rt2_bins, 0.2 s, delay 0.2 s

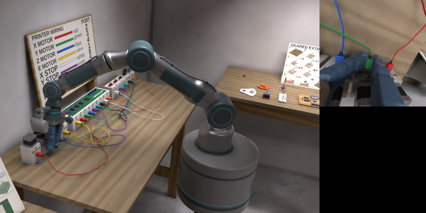R 669 305 884, -1 23 -97, 0 97 23, 14. Base. Camera -114 1342 1701, 26 -86 -43, -94 -32 7

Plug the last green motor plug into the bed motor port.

0 126 128 128 128 128 128 239 128 128 128
